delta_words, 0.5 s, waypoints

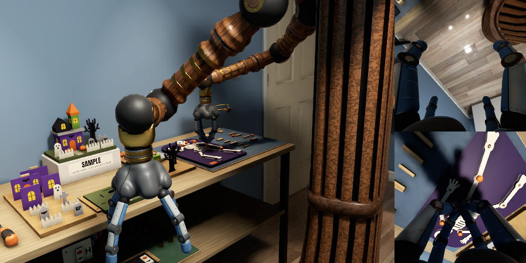R 29 488 1682, 1 100 0, -79 1 -61, 10, tips 0 -14 178, 14 0 178, 0 15 178, -15 0 178. L -136 432 730, 0 100 0, 53 0 85, 195, tips 0 110 179, 110 0 179, 0 -110 179, -110 0 179. Base. Camera 559, -1 26 97, 100 4 0

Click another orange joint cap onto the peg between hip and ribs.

R left 42 down 9 near 12 tipaway 0 close 9t500506497i489500494m500490494r510499494 L right 0 tipaway 0 B500500500
